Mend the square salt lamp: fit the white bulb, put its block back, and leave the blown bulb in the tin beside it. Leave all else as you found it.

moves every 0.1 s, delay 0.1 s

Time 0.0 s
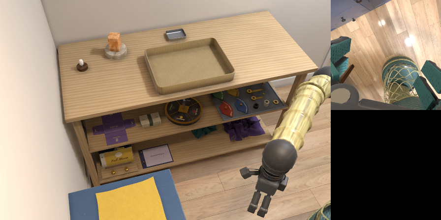C549 R574742370500600501542500591112e645708465

hold
R501500503500502500500
R503500508499505500500
R506500518499512500500
R509500529500519499500
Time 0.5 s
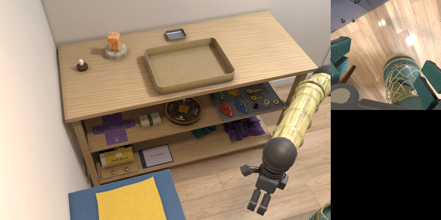C549 R575742372500600500548500588112e645708467

R513499541500526499500
R516500551500532500500
R517500557500536500500
R518500559500538499500
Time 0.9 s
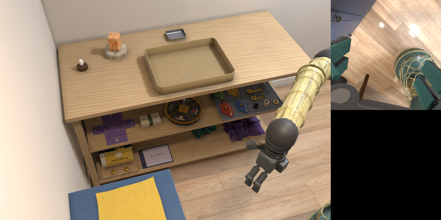C549 R580742391499600500579501561112e650704485

R519500558500538499500
R519500559500538499500
R519499559500538499500
R518500560500539499500
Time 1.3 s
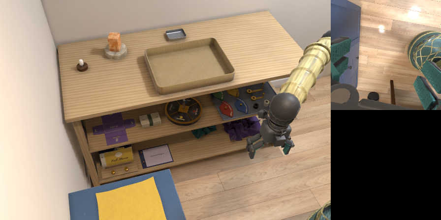C549 R588743417499600500600501507112e662699508

R518500560500539498500
R518500559500538499500
R519500558500538499500
R519499558501538499500
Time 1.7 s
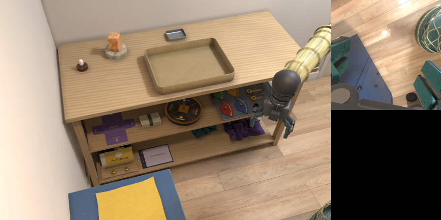C549 R596743443499600499587500451112e679694527

R518500559501538499500
R518500558500538499500
R518500558500538499500
R518500559501538499500
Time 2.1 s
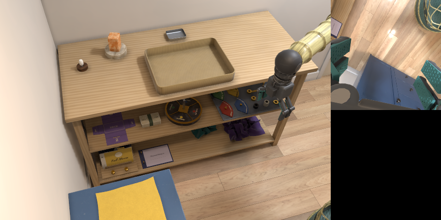C549 R604743468500600499546499411112e697691541

R518500559501538499500
R518500558501538500500
R518500558501538500500
R518500558501538499500
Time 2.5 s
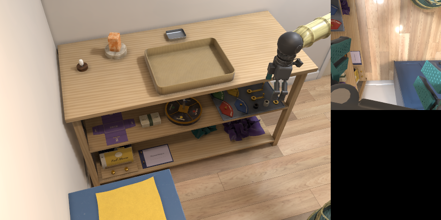C549 R612743495499600499489499401112e716689552

R518500558501538499500e535504516
R518500558501538499500
R518501559501538500500
R517500558501538500500
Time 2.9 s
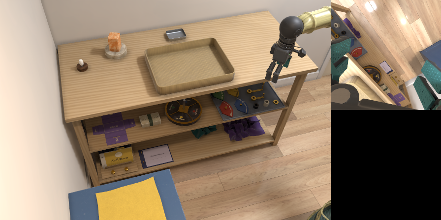C549 R620744520500600499436499423112e732691559

R517499558501537499500
R517500558501538499500
R517500558501538499500e525506508
R518500557501537499500e522507507
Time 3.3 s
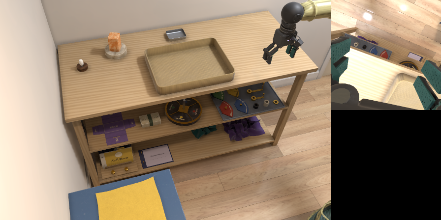C549 R627744546500600499404500471112e745693563

R515500552501533500500e518505505
R512500543502528500500e513503503
R509499530502520499500
R506499519501512499500
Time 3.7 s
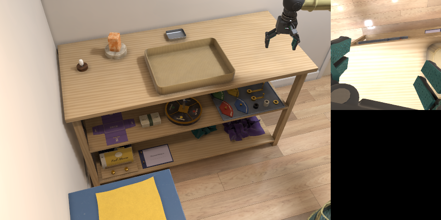C549 R633744565499600499401499514112e753696566

R502499509501506500500
R500499503501502500500
hold
hold
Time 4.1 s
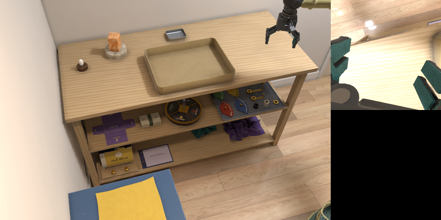C549 R635744571500600500403500526112e755696566

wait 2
R500499499
hold
R500499498
hold
R499499499
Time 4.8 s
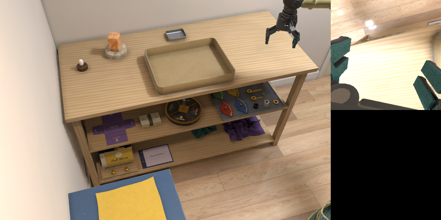C549 R635744570500600500403500525112e755696566

hold
hold
B504500501
B510500502
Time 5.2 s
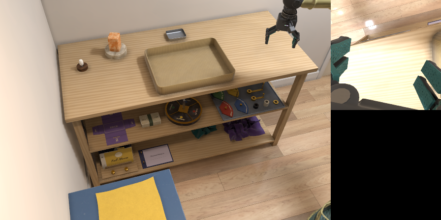C549 R634744570500600500403500525112e754695566

B517500502
B523500503
B530500504
B536500506
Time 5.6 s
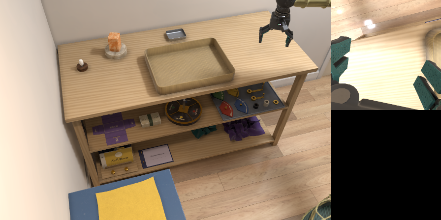C549 R626744573500600500403500525112e747696569

B542500507
B548500508
B553500508
B557501509
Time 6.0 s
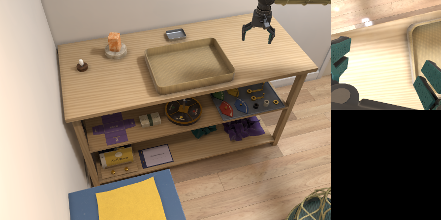C549 R605744578500600500403500523112e728696576

B561501510
B565501508
B568500509
B570501510
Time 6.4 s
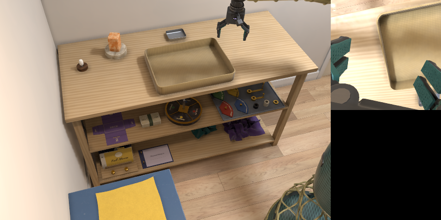C549 R575744585500600500402500520112e699695586

B571501512
B573501510
B573501510
B572501510
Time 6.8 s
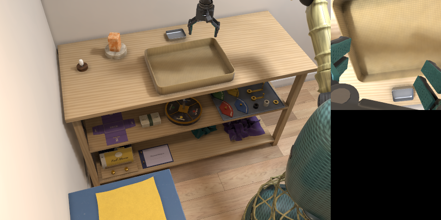C549 R540744592500600500401500516112e664695597

B572501510
B570501510
B568500509
B565500509
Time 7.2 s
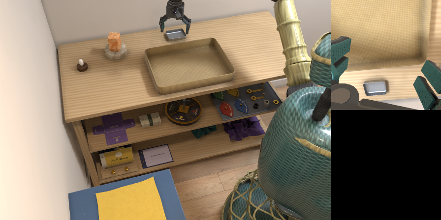C549 R506744597500600500401500513112e629695607

B561501511
B557501510
B553500507
B548500506
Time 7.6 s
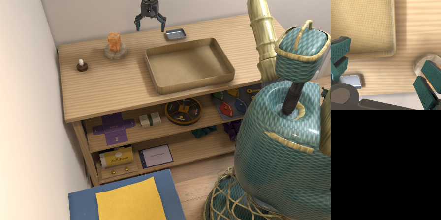C549 R476744601500600500401500510112e599695614

B542500507
B536500506
B530500505
B523500504
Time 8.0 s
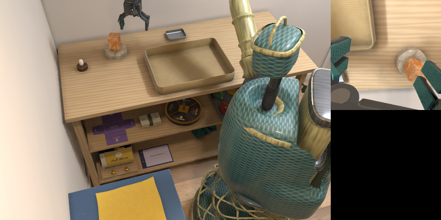C549 R457744604500600500400500509112e578695619

B516500503
B510500502
hold
hold
